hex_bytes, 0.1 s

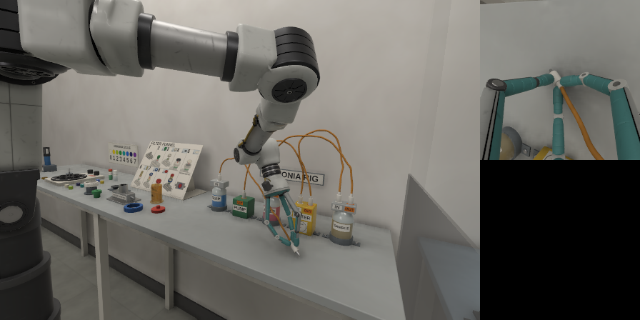R 162 327 618, 27 89 -38, -51 46 73, 9, tips 0 -17 200, 8 2 196, -7 1 195. Base. Camera 358, 0 14 99, 100 -3 0

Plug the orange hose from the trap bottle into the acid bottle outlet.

7D77CE71D75A7D5835F06800800800800800800800800800800800800
